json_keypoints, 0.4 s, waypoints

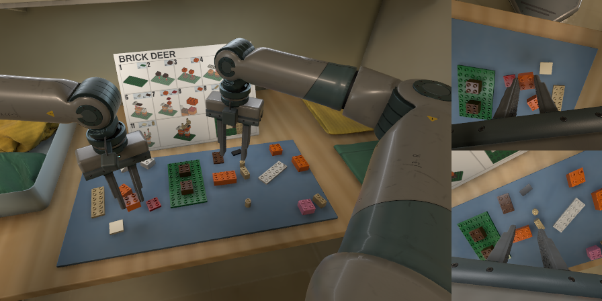R 630 -252 91, 1 1 -100, -41 -91 -1, 48. L 510 4 77, -1 1 -100, -41 91 1, 31. Camera 94 -183 585, 74 -7 -67, -10 -100 -1
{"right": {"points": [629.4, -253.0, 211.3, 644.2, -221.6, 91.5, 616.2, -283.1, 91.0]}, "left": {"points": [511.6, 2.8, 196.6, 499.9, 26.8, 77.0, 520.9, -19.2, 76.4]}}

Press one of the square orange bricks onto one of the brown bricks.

{"right": {"points": [620.6, -356.5, 186.3, 645.9, -333.3, 66.4, 595.9, -378.7, 66.2]}, "left": {"points": [567.6, -105.2, 193.5, 565.2, -85.1, 73.5, 570.9, -125.2, 73.5]}}
